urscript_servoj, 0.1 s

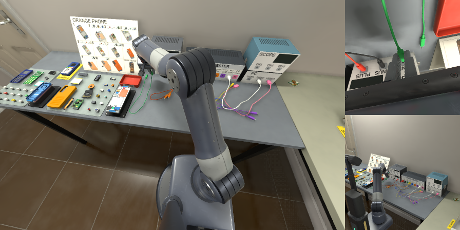R joints -39 46 52 -15 62 38, 598 369 895, 42 4 -91, -11 99 0, 10. Torso joints 343. Base. Camera 10 164 1355, 53 7 -84, 13 -99 0
servoj([-0.6789, 0.8006, 0.9062, -0.2631, 1.0745, 0.6555])
rq_move(231)
set_torso([0.343])
set_base([0.000, 0.000, 0.0000])

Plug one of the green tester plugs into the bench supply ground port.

servoj([-0.6704, 0.8593, 0.8436, -0.2969, 1.1005, 0.7483])
rq_move(254)
set_base([0.000, 0.000, -0.0001])
